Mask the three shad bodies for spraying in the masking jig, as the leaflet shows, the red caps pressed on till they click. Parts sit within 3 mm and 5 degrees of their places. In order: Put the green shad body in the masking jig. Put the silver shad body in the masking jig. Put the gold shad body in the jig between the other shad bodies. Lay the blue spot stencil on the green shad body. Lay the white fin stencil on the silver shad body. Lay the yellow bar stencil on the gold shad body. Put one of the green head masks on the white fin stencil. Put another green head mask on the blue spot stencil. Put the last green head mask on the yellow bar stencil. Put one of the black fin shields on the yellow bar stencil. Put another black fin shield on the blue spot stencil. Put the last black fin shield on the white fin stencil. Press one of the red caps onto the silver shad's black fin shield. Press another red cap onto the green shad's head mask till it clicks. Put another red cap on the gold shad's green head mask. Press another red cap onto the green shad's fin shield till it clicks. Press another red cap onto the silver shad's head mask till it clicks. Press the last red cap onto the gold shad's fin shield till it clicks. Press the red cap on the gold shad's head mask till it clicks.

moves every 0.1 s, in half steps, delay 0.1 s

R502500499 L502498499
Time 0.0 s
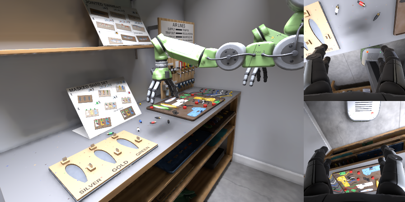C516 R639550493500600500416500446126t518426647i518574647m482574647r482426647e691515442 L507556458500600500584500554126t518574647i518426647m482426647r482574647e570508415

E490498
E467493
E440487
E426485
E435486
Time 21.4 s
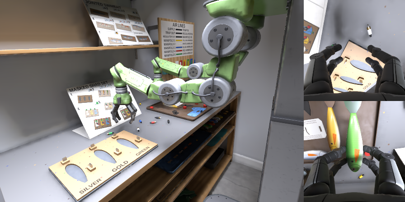C516 R504585563500600500431500428038t518473646i518527646m482528646r482473646e563533514 L455585464500600500598500478063t518540646i518461647m482461647r482539647e517539420

B500497497
B501490488
B502479474
R506500505498500501500 B502467460
L510496510 B502457448
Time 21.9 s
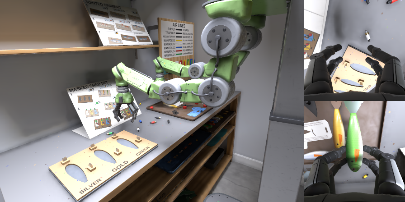C516 R510584569500600501428501430038t518473646i518527646m482528646r482473646e568533519 L458585471500600501597500475063t518540646i518461647m482461647r482539647e519539426

B502448437
B503442429
B502437424
B502436422
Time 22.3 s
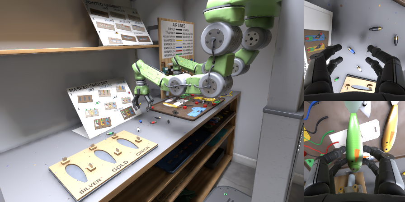C516 R549585600500600500417500444038t518473646i518527646m482528646r482473646e597533540 L481585513500600500591500458063t518540646i518461647m482461647r482539647e532539457

B501436422
B502439425
B502444432
B502451440
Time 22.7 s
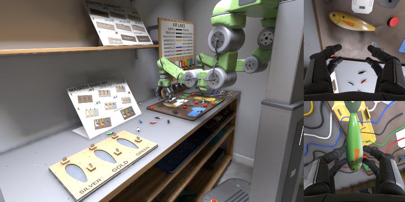C516 R605585628500600500407500463038t518473646i518527646m482528646r482473646e638533558 L519585558500600500579500439063t518540646i518461647m482461647r482539647e557539492

B502460451
B502470463
B501481477
B501492490
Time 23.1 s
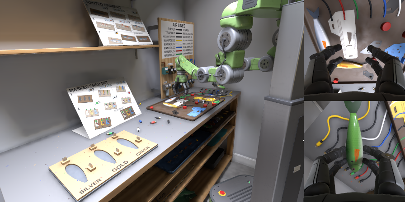C516 R646585640499600500403499478038t518473646i518527646m482528646r482473646e668533566 L551585583499600500570500428063t518540646i518461647m482461647r482539647e578539512

hold
hold
hold
hold
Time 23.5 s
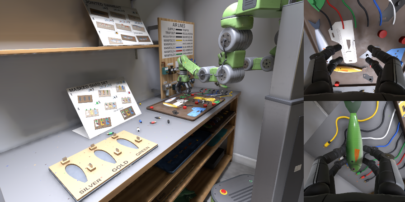C516 R649585640500600500402500479038t518473646i518527646m482528646r482473646e671533566 L553585585500600500568500427063t518540646i518461647m482461647r482539647e580539514

hold
hold
hold
hold
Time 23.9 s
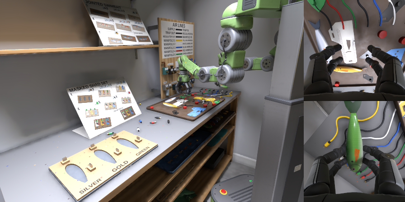C516 R650585640500600500402500479038t518473646i518527646m482528646r482473646e671533567 L554585585500600500568500427063t518540646i518461647m482461647r482539647e580539514

L494500500
L475504510500498500500
L449508521500496500500
L425514534500494500500
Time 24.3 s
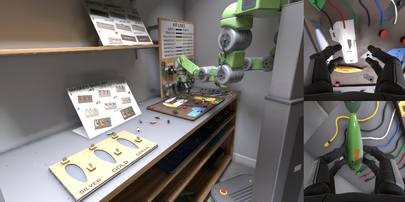C516 R650585640500600500402500479038t518473646i518527646m482528646r482473646e671533567 L551585586500600500569500427063t518540646i518461647m482461647r482539647e579539516

L411518539502492501500
L406524539502490501500
L410528534502490501500
L429534529
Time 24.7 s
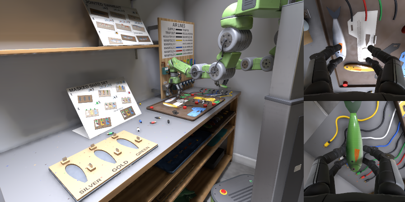C516 R649585641500600500402500479038t518473646i518527646m482528646r482473646e671533567 L535590594501600499573499431063t518540646i518461647m482461647r482539647e569534526

L454536521503498503500
L477524510
hold
hold
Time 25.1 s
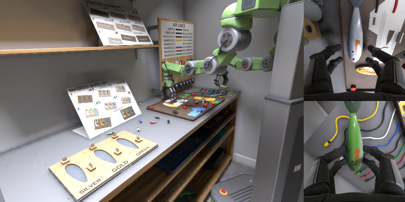C516 R649585640500600500402500479038t518473646i518527646m482528646r482473646e671533566 L523597599501600499574499433063t518540646i518461647m482461647r482539647e562530532

hold
hold
L501496498t500503501i500497500m500497500r500503500
L506494496t500508501i500491500m500491500r500509500
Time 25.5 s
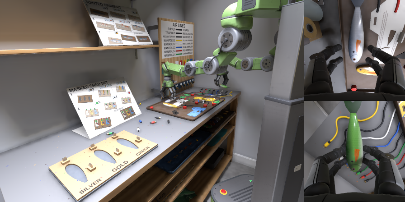C516 R650585640500600500402500479038t518473646i518527646m482528646r482473646e671533566 L523597599500600500574500433063t518540646i518461647m482461647r482539647e562531532

L528492483501498498500t500513500i500486500m500486500r500514500
L551492468497498497500t500516500i500483500m500483500r500517500
L560490471494500493500t500517499i500482499m500482499r500518499
L553488484494500493500t500518499i500481499m500481499r500519499
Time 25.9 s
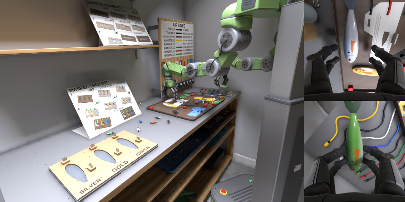C516 R649585641500600500402500479038t518473646i518527646m482528646r482473646e671533566 L528596597501600500575499434088t518552647i518448647m482448647r482552647e565534528

L536504496494500493500t500515500i500483499m500483499r500517499
L515522499t500508501
L504526501t500504501i500495500m500495500r500505500
L501520498t500504499
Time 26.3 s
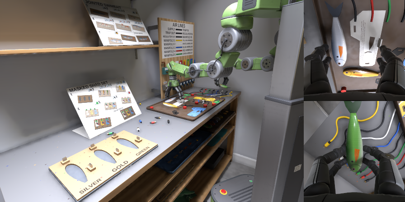C516 R650585640500600500402500479038t518473646i518527646m482528646r482473646e671533567 L536596595504600496575494434126t518572647i518427646m482427646r482573646e568534528

L501510498t500502499
L504502495
L510498491
L516498485e509514488
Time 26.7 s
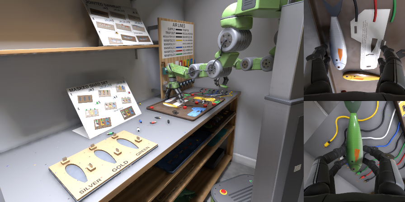C516 R649585640500600500402500479038t518473646i518527646m482528646r482473646e671533566 L536599595504600496575494434126t518574646i518426646m482426646r482574646e568535528

L518498481e511518489
L517498483
L513498488
L504496495
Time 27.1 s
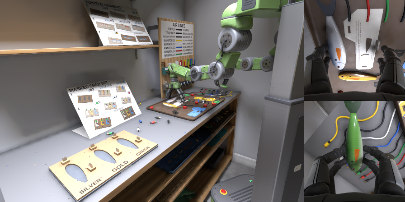C516 R650585640500600500402500479038t518473646i518527646m482528646r482473646e671533567 L539599592504600496575494434126t518574646i518426646m482426646r482574646e570539525

L497484501
L490472505
L471474508503500503500
L453488512506500507500
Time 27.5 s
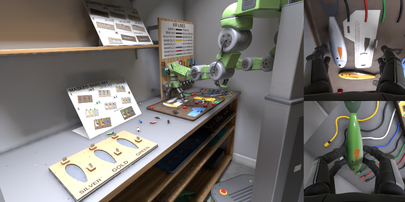C516 R650585640500600500402500479038t518473646i518527646m482528646r482473646e671533567 L539597593504600496575494434126t518574646i518426646m482426646r482574646e570537525

L450500513506500507500
L456506513506500507500
L476506508
hold
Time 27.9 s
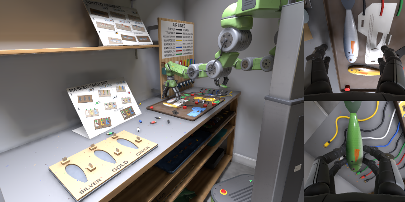C516 R649585640500600500402500479038t518473646i518527646m482528646r482473646e671533567 L529596596501600499575499434126t518574646i518426646m482426646r482574646e566535528

hold
hold
hold
L500498500500494500500t500497500i500503500m500503500r500497500
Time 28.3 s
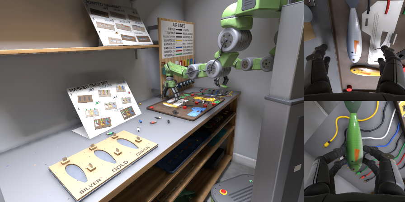C516 R650585640500600500402500479038t518473646i518527646m482528646r482473646e671533566 L528597596500600500575500434126t518574646i518426646m482426646r482574646e565535528

L501498503500490500500t500491500i500509500m500509500r500491500
L502496501500492500500t500488500i500512500m500512500r500488500
Lt500489500i500511500m500511500r500489500
L501498496t500492500i500511500m500511500r500489500
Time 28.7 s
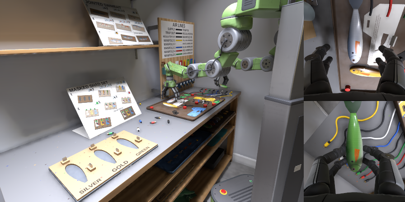C516 R649585640500600500402500479038t518473646i518527646m482528646r482473646e671533567 L528596597500600500578500437116t518566647i518434647m482434647r482566647e565535528

Lt500494500i500511500m500511500r500489500
Lt500496500i500511500m500511500r500489500
Lt500495500i500511500m500511500r500489500
Lt500494500i500512500m500512500r500489500
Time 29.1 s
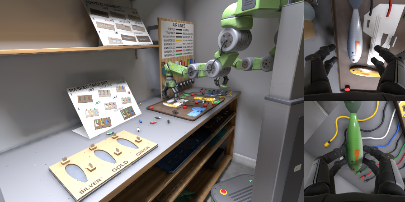C516 R649585640500600500402500479038t518473646i518527646m482528646r482473646e671533566 L528596597500600500578500437093t518556647i518447647m482447647r482553647e565535528

Lt500492500i500510500m500510500r500490500
Lt500491500i500505500m500505500r500495500
Lt500491500i500504500m500504500r500496500
Lt500496500i500501500m500501500r500499500
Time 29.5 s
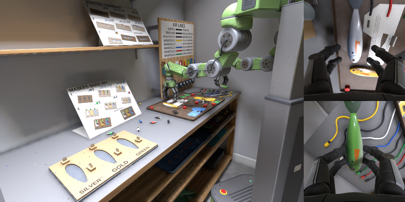C516 R649585640500600500402500479038t518473646i518527646m482528646r482473646e671533567 L528596597500600500578500437073t518548647i518459647m482459647r482542647e565535528

Lt500497500i500512499m500512499r500488499
Li500501500m500501500r500499500
Lt500496500i500505500m500505500r500495500
Li500495500m500495500r500504500
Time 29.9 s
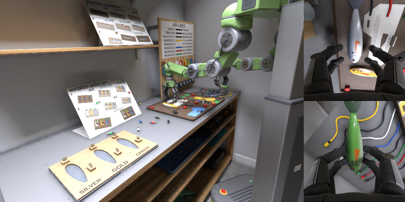C516 R649585640500600500402500479038t518473646i518527646m482528646r482473646e671533566 L528596597500600500578500437062t518543647i518465646m482465646r482535646e565535528

Lr500503500
hold
hold
hold
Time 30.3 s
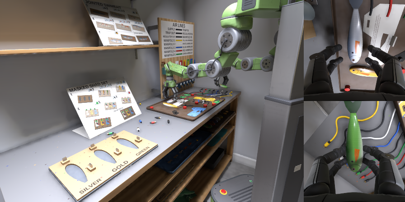C516 R649585640500600500402500479038t518473646i518527646m482528646r482473646e671533566 L528596597500600500578500437063t518540647i518461646m482461646r482539647e565535528

L503512499t500497500i500503500m500503500r500497500
L503524497500498500500t500495500i500505500m500505500r500495500
L501528496t500495500
L501520498t500495500i500505500m500505500r500495500
L501510498t500495500i500505500m500505500r500495500
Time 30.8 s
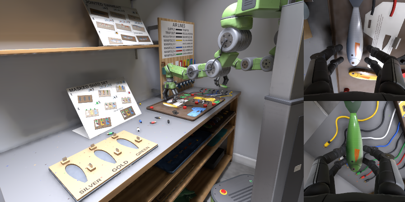C516 R649585640500600500402500479038t518473646i518527646m482528646r482473646e671533566 L528601597500600500579500438055t518535647i518464646m482464646r482535647e565536528

Lt500495500i500505500m500505500r500495500
L501498496t500495500i500505500m500505500r500495500
Lt500495500i500505500m500505500r500495500
Lt500494500i500505500m500505500r500495500
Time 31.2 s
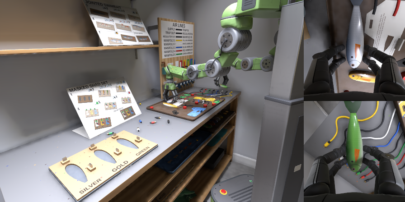C516 R649585640500600500402500479038t518473646i518527646m482528646r482473646e671533566 L528602597500600500579500438045t518530647i518469647m482469646r482530647e565536528

Lt500499500i500499500m500505500r500495500
Li500499500m500499500r500495500
Lt500494498i500507498m500506498r500494498
Lt500489497i500514497m500513497r500488497
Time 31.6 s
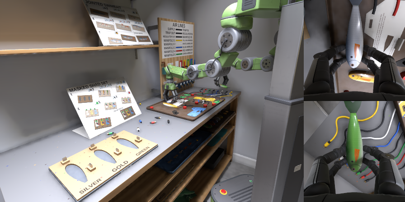C516 R650585640500600500402500479038t518473646i518527646m482528646r482473646e671533567 L528602597500600500579500438043t518529647i518470647m482471647r482527647e565536528

Lt500486496i500520495m500520495r500484495
Lm500519495r500484495
Li500517495
Lm500517495
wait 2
R478498479500502500500 L503486499
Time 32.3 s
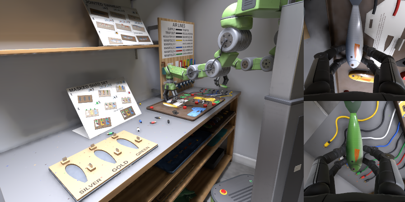C516 R649585640500600500402500479038t518473646i518527646m482528646r482473646e671533567 L528602597500600500579500438039t518527647i518472646m482473646r482525647e565536528

R453498459500504500500 L503472497500502500500
R432498442500506500500 L506456496500512500500
R422498434500508500500 L511448493500528500500
R417498432500508500500 L522452491500552500500
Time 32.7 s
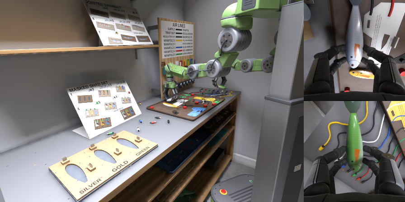C516 R641585634500600500402500482038t518473646i518527646m482528646r482473646e668535562 L529598597500600500576500436039t518527647i518472646m482473646r482525647e566535528

R418498433500508500500e478506483 L533464491500574500500e515512495
R418498433500508500500 L538478491500584500500
R418500433500508500500 L538482491500586500500
R417498432499508502500 L538486489498588499500
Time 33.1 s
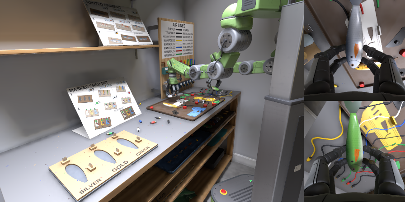C516 R624585620500600501401500488038t518473646i518527646m482528646r482473646e661538554 L534590595499600501539501408039t518527647i518472646m482473646r482525647e569537526

R420498434497508501500 L538488489498588499500
R432500442497506501500 L536488490498586499500
R447498454499504502500 L538490491498586499500
R471498474 L538490489498586499500
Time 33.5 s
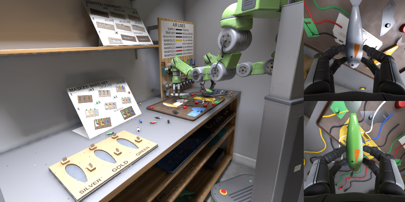C516 R607585607500600500400500493038t518473646i518527646m482528646r482473646e654540548 L542587593499600501477501403039t518527647i518472646m482473646r482525647e573540524

R491498490 L538488489498586499500
L538488491498586499500
L535490492500580500500
L524492494501552498500
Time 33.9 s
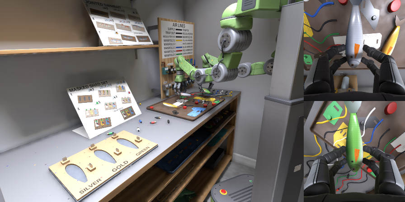C516 R603585604500600500400500494038t518473646i518527646m482528646r482473646e653540547 L549586592500600500425500434039t518527647i518472646m482473646r482525647e577543522

hold
hold
L501500498
hold
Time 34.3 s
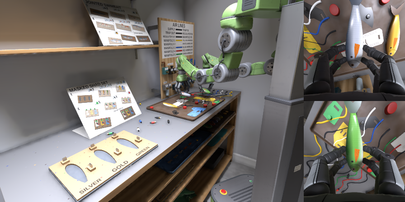C516 R603585604499600500400499494038t518473646i518527646m482528646r482473646e653540547 L552585591500600501412501453039t518527647i518472646m482473646r482525647e578543521

hold
R505498498
R507498498 L503496497
hold
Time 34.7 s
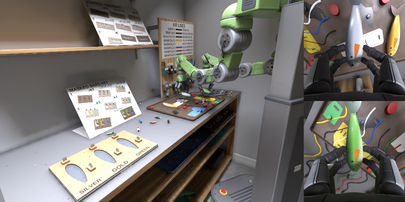C516 R603585604499600500400499494038t518473646i518527646m482528646r482473646e653541547 L552585591501600500412501453039t518527647i518472646m482473646r482525647e578543521

hold
L503498499
hold
B500501501
B499506506
R501498498 B497514513
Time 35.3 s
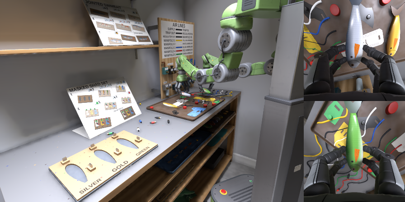C516 R604585604499600500400499494038t518473646i518527646m482528646r482473646e653541547 L552585591501600500412501453039t518527647i518472646m482473646r482525647e578543521

B495522521
R494496493501502498500 B493529529
B491536536
B489543542
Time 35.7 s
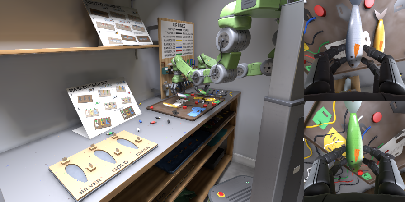C516 R590585597499600500401499489038t518473646i518527646m482528646r482473646e642541542 L539585581500600500415500448039t518527647i518472646m482473646r482525647e568543512

B488549548
B486554553
B485558557
B484562561
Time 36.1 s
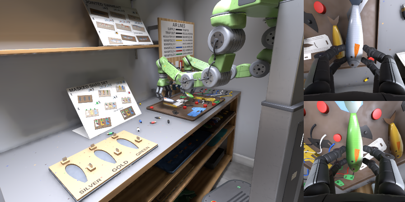C516 R557585576500600500403500476038t518473646i518527646m482528646r482473646e616540529 L509585553500600500422500437039t518527647i518472646m482473646r482525647e547543489

B483564564
B482566566
B482567567
B482567567
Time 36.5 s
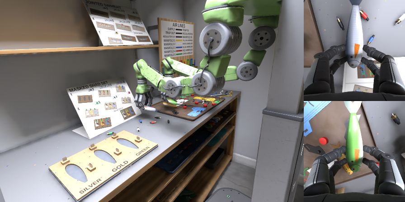C516 R517585541500600500409500459038t518473646i518527646m482528646r482473646e584540505 L474585510501600500435501424039t518527647i518472646m482473646r482525647e524543453

B482566566
B483564563
B484561560
B485557557
